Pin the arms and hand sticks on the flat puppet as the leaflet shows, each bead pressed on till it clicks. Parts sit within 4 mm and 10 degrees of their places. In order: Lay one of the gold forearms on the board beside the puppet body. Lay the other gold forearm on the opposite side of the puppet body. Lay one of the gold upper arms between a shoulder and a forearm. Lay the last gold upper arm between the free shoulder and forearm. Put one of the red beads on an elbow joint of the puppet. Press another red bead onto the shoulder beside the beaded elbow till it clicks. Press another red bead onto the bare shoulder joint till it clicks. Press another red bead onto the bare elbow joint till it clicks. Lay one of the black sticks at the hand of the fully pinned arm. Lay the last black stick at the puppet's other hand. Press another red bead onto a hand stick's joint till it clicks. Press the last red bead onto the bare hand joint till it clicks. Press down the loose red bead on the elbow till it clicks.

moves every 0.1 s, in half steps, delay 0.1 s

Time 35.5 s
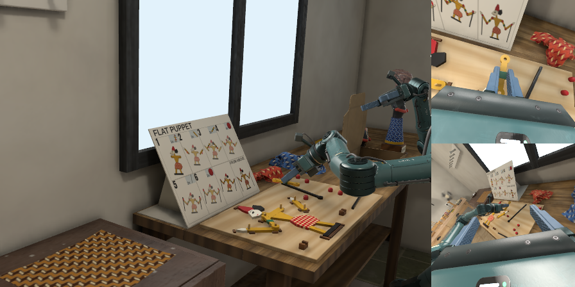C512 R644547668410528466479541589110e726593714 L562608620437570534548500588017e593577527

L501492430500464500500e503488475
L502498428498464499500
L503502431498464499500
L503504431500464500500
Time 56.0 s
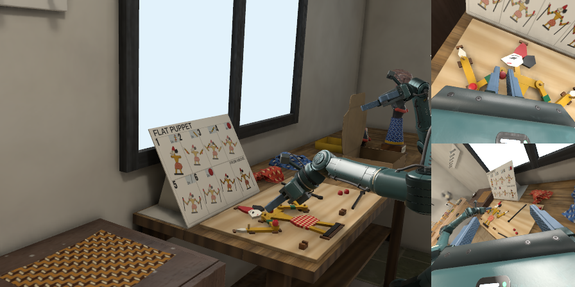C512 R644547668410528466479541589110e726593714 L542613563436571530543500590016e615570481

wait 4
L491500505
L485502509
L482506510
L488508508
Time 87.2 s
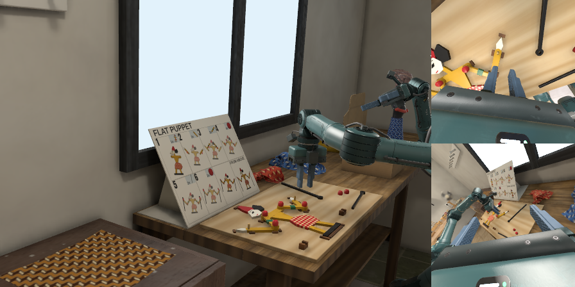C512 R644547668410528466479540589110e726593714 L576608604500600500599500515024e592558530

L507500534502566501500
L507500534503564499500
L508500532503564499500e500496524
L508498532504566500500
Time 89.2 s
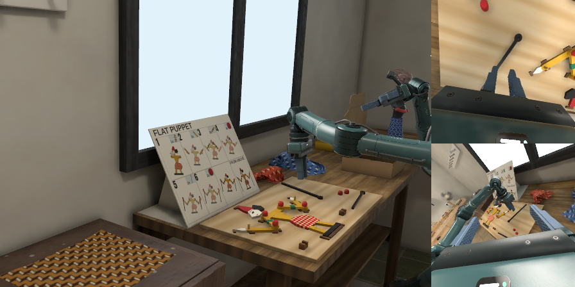C512 R644547668410528466479540589110e726593714 L580611635513599490438500421024e599562570

L496522514499548497500
L499522508498534499500
L500514504500518500500
hold
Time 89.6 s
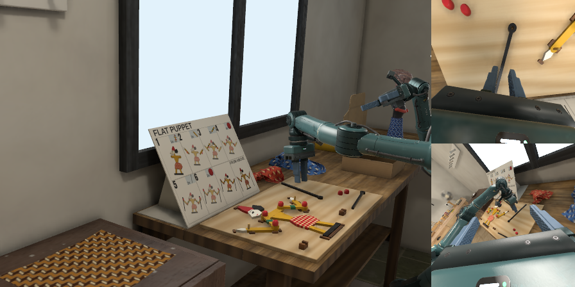C512 R644547668410528466479540589110e726593714 L580615637511598486420500440024e601563574

L498500499500500500500
L500500500
hold
hold
hold
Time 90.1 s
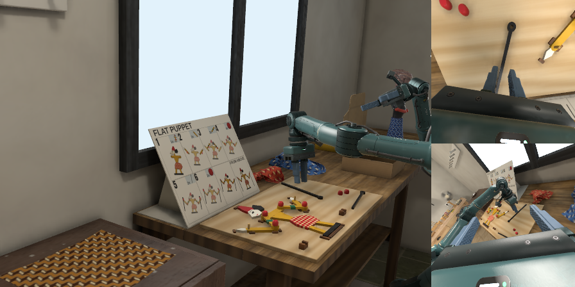C512 R644547668410528466479541589110e726593714 L580615637511598486420500441024e601564575

L504512495
L510526493
L508530493
L505526494
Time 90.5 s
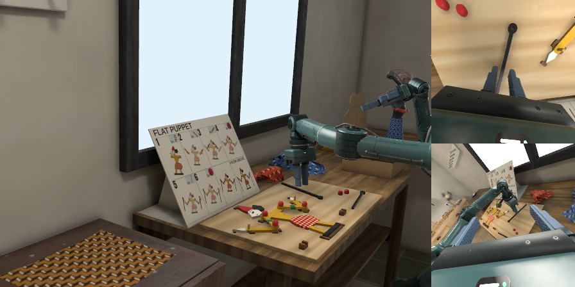C512 R644547668410528466479541589110e726593714 L581618636511598486420500441024e600565573

L503520497
L501514498
L500506500
hold
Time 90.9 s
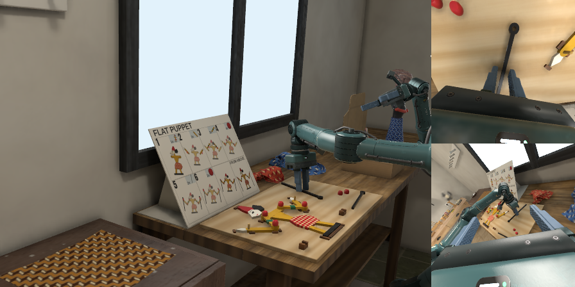C512 R644547668410528466479541589110e726593714 L581622635511598486420500440024e600567572

L500500500500500500476
hold
hold
hold
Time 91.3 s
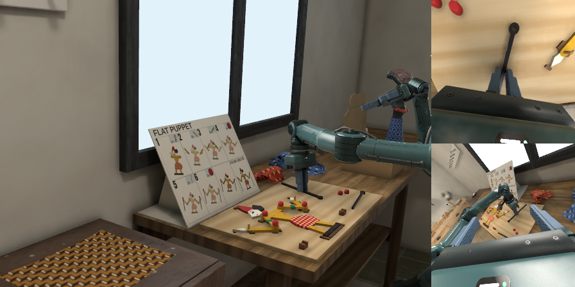C512 R644547668410528466479541589110e726593714 L581622635511598486420500440008e600568572

hold
hold
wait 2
L501476498
L501454494500496500500
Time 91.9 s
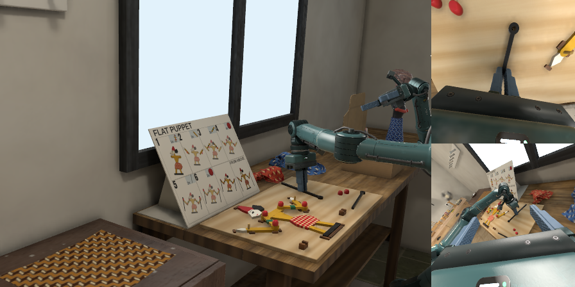C512 R644547668410528466479541589110e726593714 L581621635511598486420500440007e600567572

L505452489499474502500
L507466485500452500500
L507474484500438500500
L508480482500434500500
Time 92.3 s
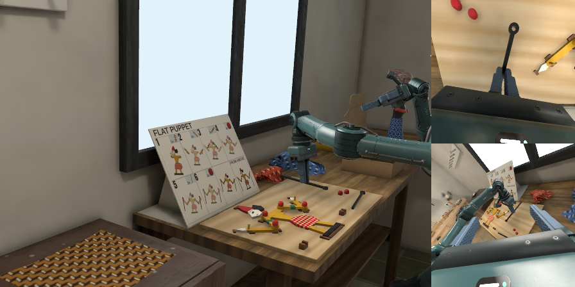C512 R644547668410528466479541589110e726593714 L582612632514599490441500419007e597563566

L511486481500434500500
L510488478500434500500
L508490477500434500500
L508490477498432499500
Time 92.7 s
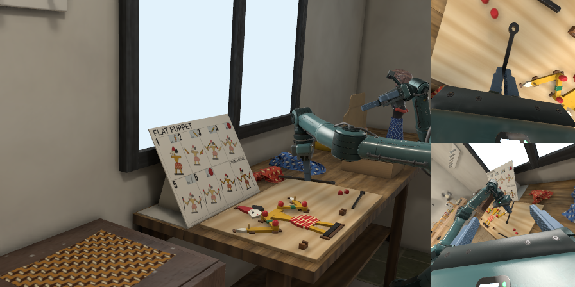C512 R644547668410528466479541589110e726594714 L584610628516599497485500401007e594563557

L506492476498432499500e490492454
L506494476500434500500
L507496475500434500500
L504498476501434498500
